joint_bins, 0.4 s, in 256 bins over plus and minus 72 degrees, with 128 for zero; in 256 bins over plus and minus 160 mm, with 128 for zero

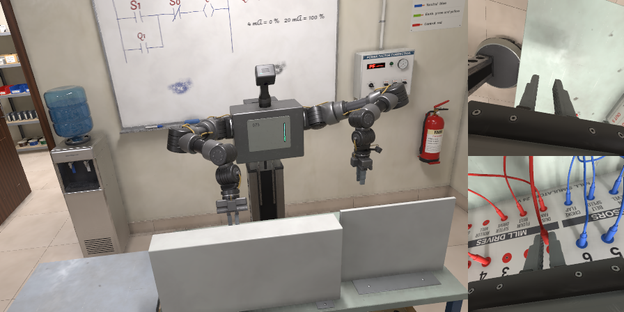R joints 105 28 -106 84 -66 -10 147, 700 -237 232, 49 -1 -87, 2 100 0, 10. L joints 126 55 -123 131 -75 13 72, 399 360 212, 0 0 -100, 100 0 0, 24. Torso joints 736. Base. Camera 1724 -261 960, -92 4 -39, 8 99 -9

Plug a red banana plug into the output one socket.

128 128 128 128 128 128 128 0 128 128 128 128 128 128 128 57 128 128 128 128
